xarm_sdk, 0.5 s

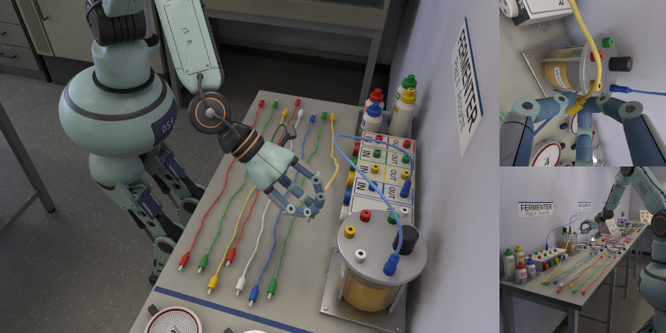R 561 -337 200, 80 -8 -60, 38 -70 61, 6, tips 0 -17 146, 6 6 142, -6 6 143. Base. Camera 602 -827 756, -23 69 -69, 95 31 -1
arm.set_servo_cartesian([561.3, -337.4, 200.1, 134.6, -31.6, 56.8])
arm.set_gripper_position(38)
arm.move_thumb(0.0, -16.9, 145.9)
arm.move_index(6.1, 5.6, 142.1)
arm.move_middle(-5.8, 6.2, 143.3)
base.move(0.0, 0.0, 0.0)

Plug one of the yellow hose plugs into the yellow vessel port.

arm.set_servo_cartesian([577.0, -352.9, 231.2, 137.9, -53.6, 55.9])
arm.set_gripper_position(37)
arm.move_thumb(0.0, 5.4, 133.6)
arm.move_index(-11.2, -6.4, 128.9)
arm.move_middle(12.4, -7.8, 128.0)
base.move(0.2, 0.0, 0.0)
